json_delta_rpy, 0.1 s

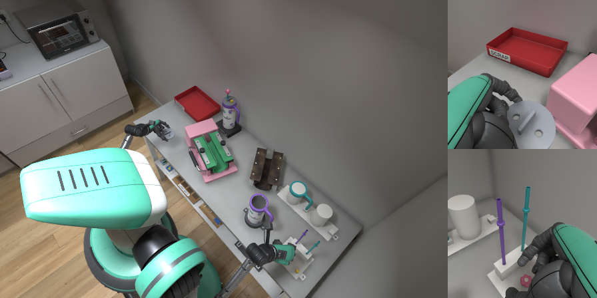R 430 -334 175, 48 26 -84, 52 -86 2, 19, tips 15 21 124, 16 67 125, 6 43 74, -10 40 66, -21 39 60. L 403 488 162, 44 -38 -82, -67 -74 -1, 49, tips 15 -4 124, 15 -90 126, 6 -45 62, -10 -43 56, -22 -42 51. Base. Camera 33 -390 1265, 39 43 -81, 75 -66 1

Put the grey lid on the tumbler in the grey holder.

{"right": {"position": {"x": -3.8, "y": -14.6, "z": -16.8}, "rotation": {"roll": 0.6, "pitch": -0.7, "yaw": -3.4}, "grip": 0.14, "index": {"index_x": -0.7, "index_y": 2.7, "index_z": 0.9}, "little": {"little_x": 0.9, "little_y": -0.4, "little_z": 0.9}}, "left": {"position": {"x": 0.5, "y": -21.7, "z": 10.2}, "rotation": {"roll": -0.2, "pitch": 0.0, "yaw": 0.6}, "grip": 0.36}}
